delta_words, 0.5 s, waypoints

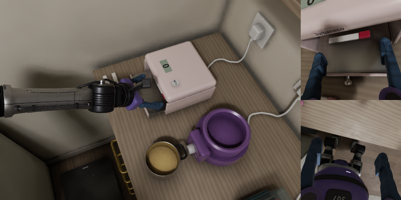R 143 495 -217, 0 100 0, 38 0 -93, 100. L 5 660 400, 60 64 48, 52 14 -84, 99. Camera 698, 1 87 49, 100 -1 0

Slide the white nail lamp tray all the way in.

R right 0 L right 5 down 27 away 1 tipaway 0 open 1
